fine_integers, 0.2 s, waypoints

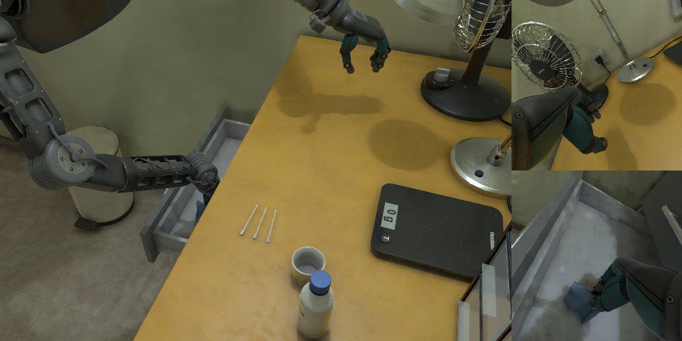R 346 5 535, -6 -29 -95, 18 94 -30, 0, tips 14 37 126, 22 50 126, 4 52 126, -12 47 121. L 664 182 1022, 9 13 -99, -86 -49 -14, 37, tips 15 -20 124, 21 -73 126, 4 -73 126, -12 -73 122. Base. Camera 865 -679 1561, -34 62 -71, 88 48 0
34623,452,53468,-2925,-30595,4659,0,1416,3676,12597,2169,5020,12557,429,5226,12622,-1218,4651,12140,66417,18173,102250,-25871,14893,-180,3741,1490,-2039,12422,2137,-7273,12563,399,-7286,12568,-1240,-7344,12187,0,0,0

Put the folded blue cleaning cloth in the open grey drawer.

35105,2508,52159,-2942,-30689,4378,0,1601,5473,12015,2053,4229,12222,446,4720,12377,-1218,4708,12139,66418,18191,102271,-25872,14896,-184,3749,1500,-2019,12422,2133,-7238,12562,401,-7280,12572,-1238,-7351,12185,4,3,0
